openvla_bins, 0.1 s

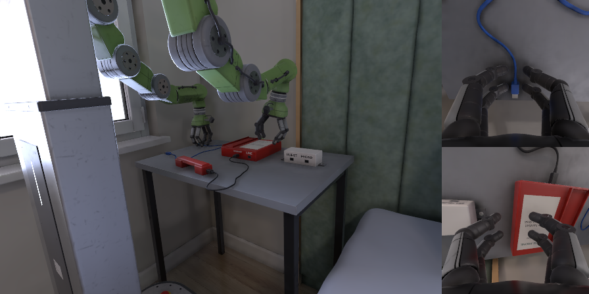R 191 -36 987, -13 92 36, -81 -31 49, 46, tips 19 -31 147, 18 31 147, -18 31 146, -18 -31 147. L -96 -20 1286, 7 97 23, -66 21 -72, 23, tips 18 19 147, 18 -20 146, -18 -20 146, -18 20 147. Base. Camera 1007, -7 -97 -23

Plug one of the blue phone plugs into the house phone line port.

128 128 128 128 128 128 94 128 128 128 128 128 128 128 128 128 128 128 128 128 128 128 128 128 128 31 128 127 128 128 128 128 128 129 128 128 127 128 128 128 128
